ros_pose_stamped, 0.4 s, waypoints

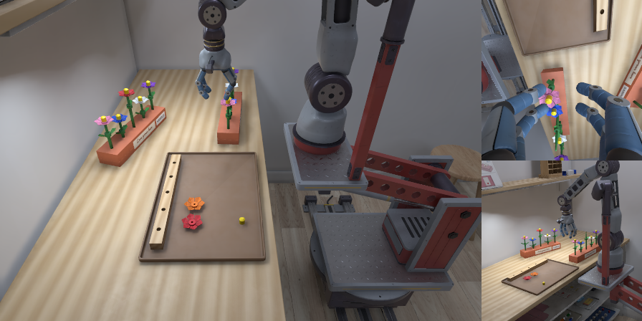R 638 -34 201, -1 -11 -99, 99 -13 0, 46, tips 18 -31 146, 18 31 146, -18 31 147, -18 -31 147. Base. Camera 576 927 658, -1 -80 -60, -100 1 1
pose: {position: {x: 0.6384, y: -0.0339, z: 0.2015}, orientation: {x: 0.749, y: 0.660, z: -0.041, w: 0.037}}
gripper: {position: 0.0460}
thumb: {thumb_x: 0.0181, thumb_y: -0.0312, thumb_z: 0.1462}
index: {index_x: 0.0184, index_y: 0.0308, index_z: 0.1465}
middle: {middle_x: -0.0184, middle_y: 0.0306, middle_z: 0.1466}
ring: {ring_x: -0.0184, ring_y: -0.0305, ring_z: 0.1465}
base: {forward: 0.0000, left: 0.0000, turn_left: 0.000}

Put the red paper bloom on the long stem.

pose: {position: {x: 0.6596, y: 0.1135, z: 0.1656}, orientation: {x: 0.765, y: 0.643, z: -0.026, w: 0.020}}
gripper: {position: 0.0457}
thumb: {thumb_x: 0.0181, thumb_y: -0.0313, thumb_z: 0.1462}
index: {index_x: 0.0184, index_y: 0.0305, index_z: 0.1460}
middle: {middle_x: -0.0184, middle_y: 0.0300, middle_z: 0.1471}
ring: {ring_x: -0.0184, ring_y: -0.0300, ring_z: 0.1470}
base: {forward: 0.0000, left: 0.0001, turn_left: 0.000}
